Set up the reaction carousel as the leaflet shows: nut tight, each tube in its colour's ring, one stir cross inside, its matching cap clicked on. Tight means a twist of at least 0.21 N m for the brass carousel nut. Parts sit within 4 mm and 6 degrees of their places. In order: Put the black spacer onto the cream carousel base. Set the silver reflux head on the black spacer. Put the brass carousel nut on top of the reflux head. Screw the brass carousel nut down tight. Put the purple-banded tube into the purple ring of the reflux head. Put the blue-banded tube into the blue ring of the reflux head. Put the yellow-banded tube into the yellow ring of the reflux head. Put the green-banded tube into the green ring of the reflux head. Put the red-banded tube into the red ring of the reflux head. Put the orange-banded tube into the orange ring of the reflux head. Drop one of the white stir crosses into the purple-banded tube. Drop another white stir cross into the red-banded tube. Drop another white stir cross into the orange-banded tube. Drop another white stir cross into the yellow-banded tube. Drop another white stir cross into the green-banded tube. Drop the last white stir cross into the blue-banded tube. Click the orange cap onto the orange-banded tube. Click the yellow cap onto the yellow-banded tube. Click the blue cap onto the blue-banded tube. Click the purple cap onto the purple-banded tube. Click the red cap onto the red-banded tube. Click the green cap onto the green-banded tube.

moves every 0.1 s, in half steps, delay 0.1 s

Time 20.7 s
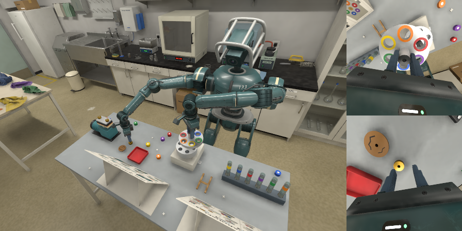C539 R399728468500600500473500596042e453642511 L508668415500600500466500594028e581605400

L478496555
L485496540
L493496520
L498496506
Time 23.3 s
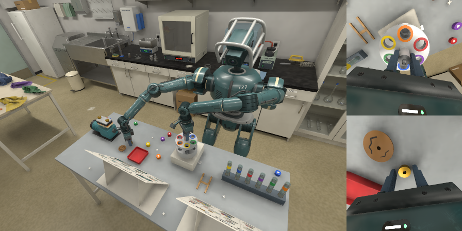C539 R399736464500600500473500596042e454648504 L503689428500600500467500594028e572615405

hold
R500500500500500500460 L502500500500500500514
R500500500500500500460
R500500500500500500460
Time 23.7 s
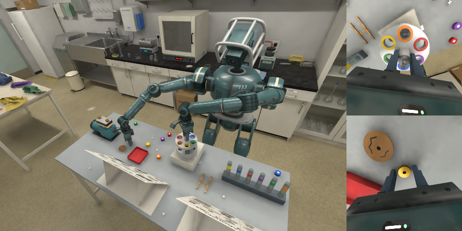C539 R399736464500600500473500596037e454648504 L503689428500600500467500594036e572615405

R500500500500500500467
hold
hold
R500496500 L500496500
R506476498500496500500 L500476500
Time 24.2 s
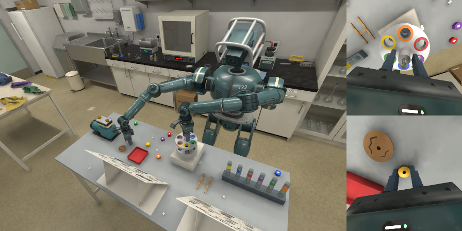C539 R399736464500600500473500596029e454647504 L503689428500600500467500594042e572614405

R518452494500490500500 L500454500
R544436485500484500500 L504440498500496502500e514464504
R569434474500478498500 L514438490500494502500
R585438468500476498500 L543456473500490502500
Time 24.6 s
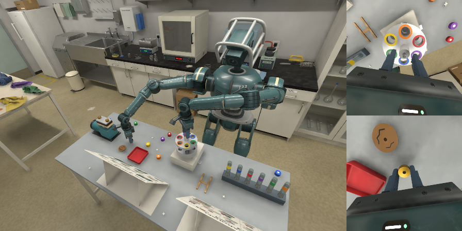C539 R403727463499600500466500594029e453641511 L503680428500600500466500594042e574610406

R591444466500476498500 L569478454500484502500
R593448467500474498500e505476528 L584498444498482504500
R593448465500474498500 L590510442498482504500
R593448465500474500500 L590514442498480504500
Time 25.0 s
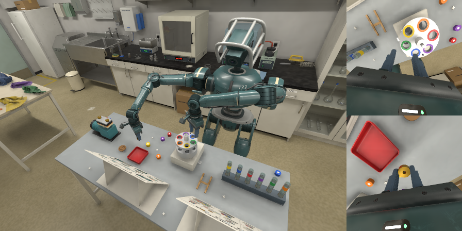C539 R425712455500600500447500585029e454634521 L518675417497600498455500589042e592601394

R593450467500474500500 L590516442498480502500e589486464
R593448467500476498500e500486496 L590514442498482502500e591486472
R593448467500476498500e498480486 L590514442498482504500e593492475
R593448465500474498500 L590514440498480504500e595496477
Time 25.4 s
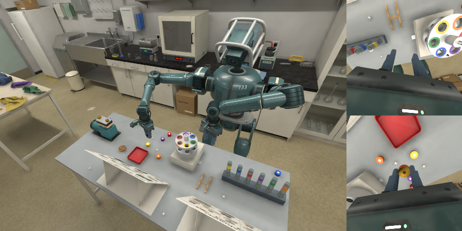C539 R443703449499600500433500575029e454633522 L536678406494600496443500582042e607599388

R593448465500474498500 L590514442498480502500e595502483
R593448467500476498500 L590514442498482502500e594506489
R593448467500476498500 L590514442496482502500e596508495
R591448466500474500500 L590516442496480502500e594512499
